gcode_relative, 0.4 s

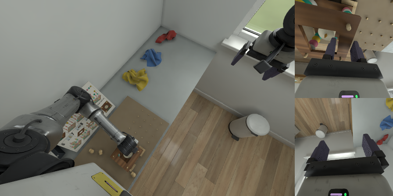R 611 -110 1448, 0 0 -100, 0 100 0, 94. L 166 122 972, 0 0 -100, 100 -2 0, 42. Base. Camera 207 32 1790, 31 21 -92, 56 -83 0

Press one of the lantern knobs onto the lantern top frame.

T2 G91 G1 X-37.3 Y41.7 Z29.7 A1.6 B0.0 C1.6 S39.1
